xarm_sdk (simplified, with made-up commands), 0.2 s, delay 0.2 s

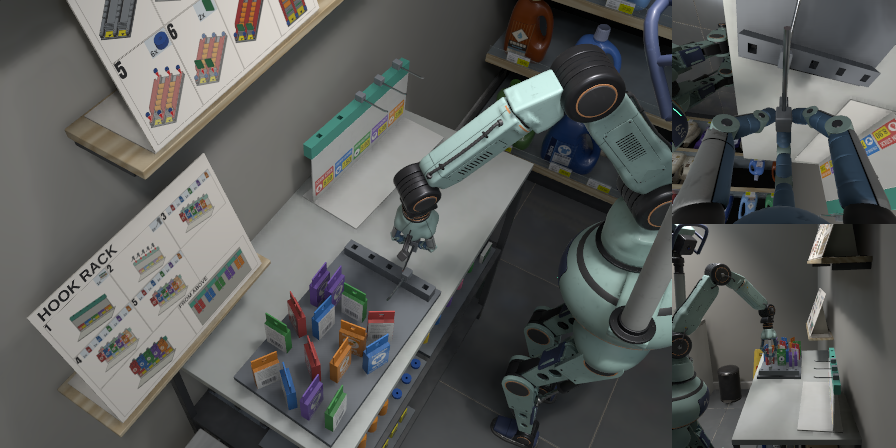R 400 235 992, 4 -26 -97, 93 -34 13, 16, tips 0 -17 146, 14 9 146, -12 7 145. Base. Camera 107 1094 2184, 31 -53 -79, -86 -50 0
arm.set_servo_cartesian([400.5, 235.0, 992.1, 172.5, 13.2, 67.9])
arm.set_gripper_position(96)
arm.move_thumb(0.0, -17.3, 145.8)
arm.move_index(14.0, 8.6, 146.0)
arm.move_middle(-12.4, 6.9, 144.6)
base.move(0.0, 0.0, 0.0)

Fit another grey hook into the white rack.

arm.set_servo_cartesian([487.7, 174.9, 1031.4, 172.4, 12.8, 90.1])
arm.set_gripper_position(6)
arm.move_thumb(0.0, -8.8, 141.8)
arm.move_index(3.1, 0.6, 140.0)
arm.move_middle(-4.7, 2.5, 140.4)
base.move(0.1, -0.1, 0.0)
